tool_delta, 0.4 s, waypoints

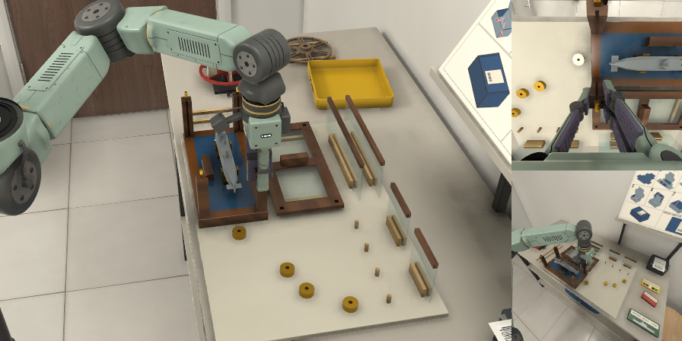R 9 784 961, 0 100 0, -18 0 98, 19. Base. Camera 891, 0 62 78, 100 0 0

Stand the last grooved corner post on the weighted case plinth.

R500500500500500500515
